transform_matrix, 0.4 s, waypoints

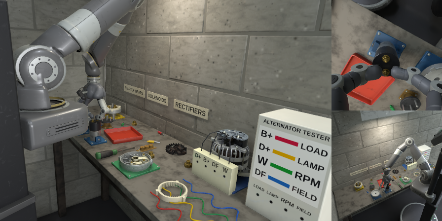R 452 227 118, 0 0 -100, -8 100 0, 14, tips 0 -20 158, 30 124 157, 0 17 160, -30 124 157. Base. Camera -317 -646 472, 82 51 -26, 53 -84 5
matrix: -0.997 -0.080 -0.004 0.452 -0.080 0.997 -0.003 0.227 0.004 -0.003 -1.000 0.118; gripper: 0.014; thumb: 0.000 -0.020 0.158; index: 0.030 0.124 0.157; middle: 0.000 0.017 0.160; ring: -0.030 0.124 0.157
base: 0.000 0.000 0.000

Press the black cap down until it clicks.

matrix: -0.997 -0.081 -0.002 0.451 -0.081 0.997 -0.002 0.227 0.002 -0.002 -1.000 0.101; thumb: 0.000 -0.020 0.157; index: 0.030 0.125 0.156; middle: 0.000 0.018 0.160; ring: -0.030 0.125 0.157
